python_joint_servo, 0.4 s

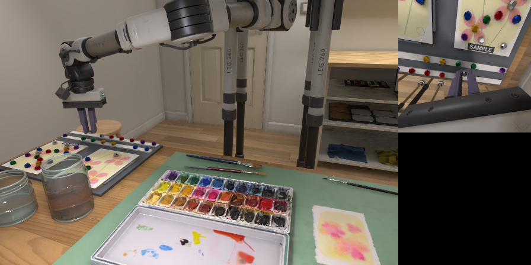R joints 21 89 102 84 89 77 58, 502 -511 45, -1 -1 -100, 28 -96 1, 13. Torso joints 627. Base. Camera 1180 48 350, -88 -28 -37, -29 96 -3
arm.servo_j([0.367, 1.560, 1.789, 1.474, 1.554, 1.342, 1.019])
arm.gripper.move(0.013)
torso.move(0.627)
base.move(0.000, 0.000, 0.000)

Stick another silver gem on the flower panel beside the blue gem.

arm.servo_j([0.200, 1.570, 1.798, 1.484, 1.542, 1.336, 1.177])
arm.gripper.move(0.000)
